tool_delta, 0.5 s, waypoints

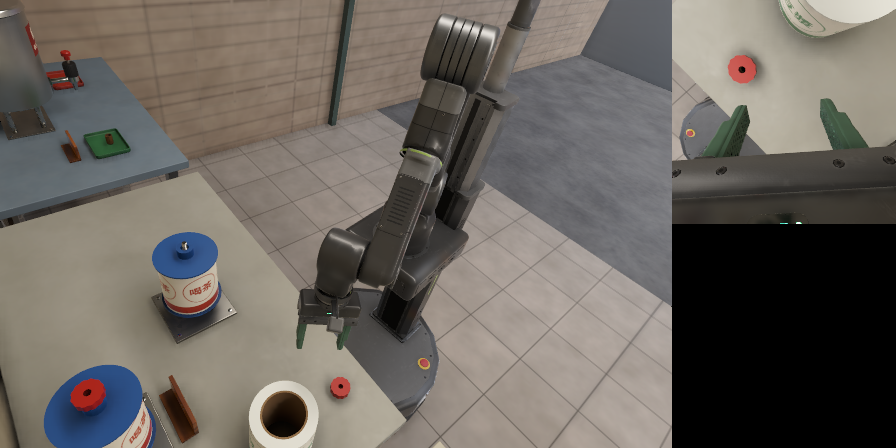R 68 716 433, -5 99 -16, -99 -7 -9, 71. Base. Camera 855, 9 67 73, 99 -14 0

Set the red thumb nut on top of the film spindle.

R537437572510484479500
